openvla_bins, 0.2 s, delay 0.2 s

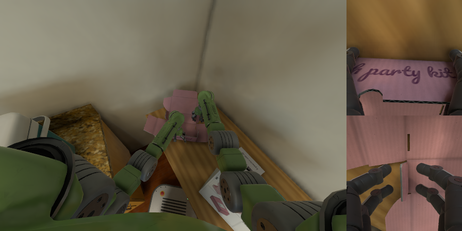R 198 25 901, 1 53 85, -99 -12 9, 36, tips 18 -26 146, 18 26 147, -18 26 146, -18 -26 146. L 18 169 872, 0 61 79, -99 -10 7, 126, tips 19 74 146, 18 -74 146, -18 -74 147, -18 73 147. Base. Camera 817, 0 -59 -80

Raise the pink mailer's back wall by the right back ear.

128 128 128 128 128 128 74 128 128 128 128 128 128 128 126 128 128 131 128 128 128 128 128 128 128 255 128 128 128 128 128 128 128 128 128 128 128 128 128 128 128
